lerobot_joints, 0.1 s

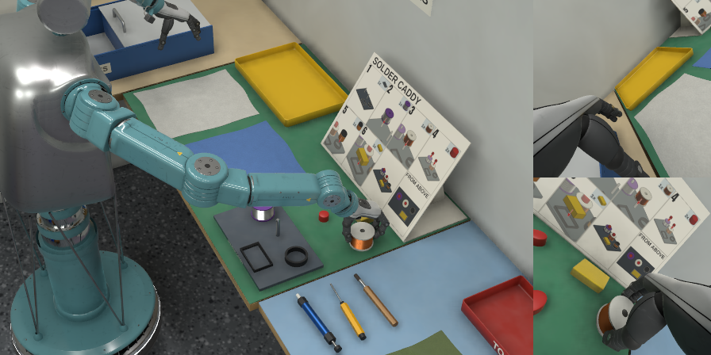R joints 77 63 -73 48 92 -43 -11, 599 -599 28, 0 0 -100, 99 -14 0, 52, tips 15 13 124, 21 79 125, 4 80 125. L joints 84 60 -69 132 53 -87 69, 479 224 150, 0 0 -100, -100 0 0, 96, tips 15 12 123, 21 -106 124, 4 -106 125. Torso joints 240. Base. Camera -249 -1717 1475, 34 66 -67, 88 -47 0
{"right_j1.pos": 76.5, "right_j2.pos": 62.6, "right_j3.pos": -73.2, "right_j4.pos": 47.8, "right_j5.pos": 91.8, "right_j6.pos": -42.5, "right_j7.pos": -11.3, "right_grip.pos": 54, "right_thumb_x.pos": 15.2, "right_thumb_y.pos": 12.7, "right_thumb_z.pos": 124.4, "right_index_x.pos": 21.4, "right_index_y.pos": 79.5, "right_index_z.pos": 125.4, "right_middle_x.pos": 3.6, "right_middle_y.pos": 79.5, "right_middle_z.pos": 124.9, "left_j1.pos": 84.0, "left_j2.pos": 60.0, "left_j3.pos": -69.4, "left_j4.pos": 132.4, "left_j5.pos": 53.0, "left_j6.pos": -86.8, "left_j7.pos": 68.5, "left_grip.pos": 100, "left_thumb_x.pos": 15.2, "left_thumb_y.pos": 12.0, "left_thumb_z.pos": 123.1, "left_index_x.pos": 21.2, "left_index_y.pos": -105.6, "left_index_z.pos": 124.2, "left_middle_x.pos": 4.1, "left_middle_y.pos": -106.2, "left_middle_z.pos": 125.3, "t1.pos": 239.5, "forward.pos": 0.0, "left.pos": 0.0, "turn_left.pos": 0.0}

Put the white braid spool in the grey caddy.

{"right_j1.pos": 76.5, "right_j2.pos": 62.6, "right_j3.pos": -73.1, "right_j4.pos": 47.8, "right_j5.pos": 91.8, "right_j6.pos": -42.5, "right_j7.pos": -11.3, "right_grip.pos": 37, "right_thumb_x.pos": 16.2, "right_thumb_y.pos": 33.0, "right_thumb_z.pos": 121.4, "right_index_x.pos": 20.3, "right_index_y.pos": 64.4, "right_index_z.pos": 123.4, "right_middle_x.pos": 4.6, "right_middle_y.pos": 70.6, "right_middle_z.pos": 123.9, "left_j1.pos": 84.0, "left_j2.pos": 60.0, "left_j3.pos": -69.4, "left_j4.pos": 132.4, "left_j5.pos": 53.0, "left_j6.pos": -86.8, "left_j7.pos": 68.5, "left_grip.pos": 100, "left_thumb_x.pos": 15.2, "left_thumb_y.pos": 11.9, "left_thumb_z.pos": 123.1, "left_index_x.pos": 21.2, "left_index_y.pos": -105.6, "left_index_z.pos": 124.3, "left_middle_x.pos": 4.1, "left_middle_y.pos": -106.1, "left_middle_z.pos": 125.3, "t1.pos": 239.5, "forward.pos": 0.0, "left.pos": 0.0, "turn_left.pos": 0.0}
